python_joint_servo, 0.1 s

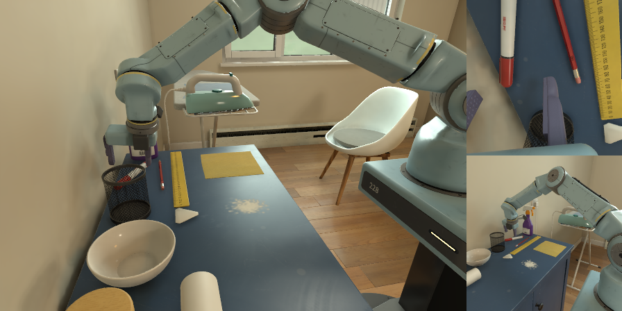R joints 30 61 31 71 -68 64 -89, 695 -209 70, 7 -24 -97, -99 6 -9, 72. Torso joints 530. Camera 607 430 352, -18 -90 -41, -98 19 0
arm.servo_j([0.528, 1.072, 0.545, 1.231, -1.179, 1.126, -1.546])
arm.gripper.move(0.072)
torso.move(0.530)

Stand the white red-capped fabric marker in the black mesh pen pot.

arm.servo_j([0.530, 1.119, 0.542, 1.191, -1.172, 1.106, -1.550])
